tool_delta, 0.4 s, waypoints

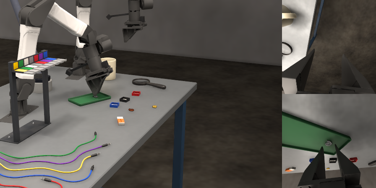R -182 590 1884, 35 93 -8, 20 1 98, 32. L -64 453 2372, 6 100 2, 22 -3 97, 75. Camera 616, 0 30 95, 100 -1 0

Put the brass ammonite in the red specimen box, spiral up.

R434488486485495468499 L500500500
